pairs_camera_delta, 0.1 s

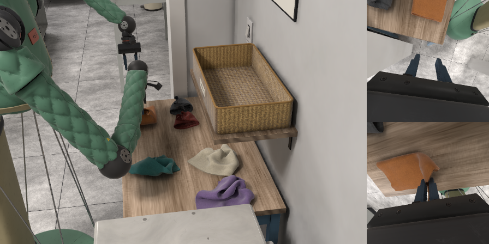R -187 -49 2021, 2 80 60, 13 59 -80, 8. L -259 -273 2259, 8 97 23, -99 10 -10, 40. Base. Camera 1871, -3 -85 -52

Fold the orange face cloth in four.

R: position x=-4 y=-18 z=+11 rotation rx=-3.6 ry=+0.4 rz=-0.4 grip=-2 | L: position x=-7 y=-11 z=+13 | base forward=+0 left=+0 turn_left=+0.0
